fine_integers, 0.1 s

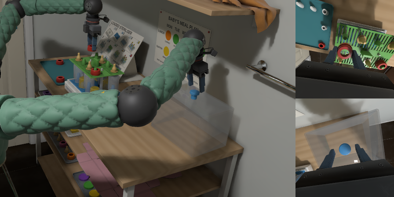R 930 -104 243, 25 6 -97, 24 -97 0, 64. L 582 420 248, 0 1 -100, 22 -98 -1, 46. Camera 257 -1306 798, 33 85 -42, 94 -31 10
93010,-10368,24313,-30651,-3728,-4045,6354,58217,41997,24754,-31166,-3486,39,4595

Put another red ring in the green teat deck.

92999,-10400,24338,-30647,-3730,-4052,6354,60790,37313,25416,-31214,-3488,-11,3635
